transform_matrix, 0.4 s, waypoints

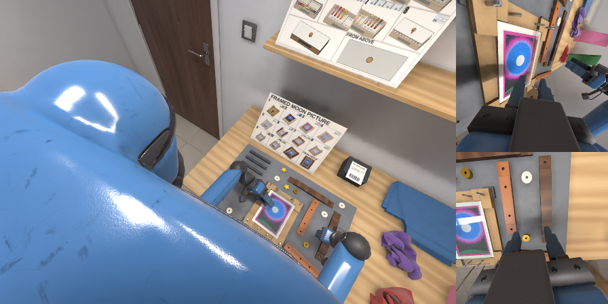R 403 -201 125, 22 3 -98, 21 -98 2, 50. L 366 55 104, 7 -81 -59, 6 -58 81, 30. Base. Camera 79 46 932, 38 35 -86, 68 -74 0
right matrix: 0.952 0.212 0.219 0.403 0.211 -0.977 0.027 -0.201 0.220 0.021 -0.975 0.125; gripper: 0.050
left matrix: 0.996 0.060 0.067 0.366 0.090 -0.583 -0.807 0.055 -0.010 0.810 -0.586 0.104; gripper: 0.030
base: 0.000 0.000 0.000

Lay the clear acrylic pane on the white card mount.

right matrix: 0.995 0.098 -0.001 0.466 0.098 -0.995 -0.001 -0.238 -0.001 0.000 -1.000 0.122
left matrix: 0.996 0.077 0.049 0.366 0.091 -0.784 -0.615 0.064 -0.009 0.616 -0.787 0.058
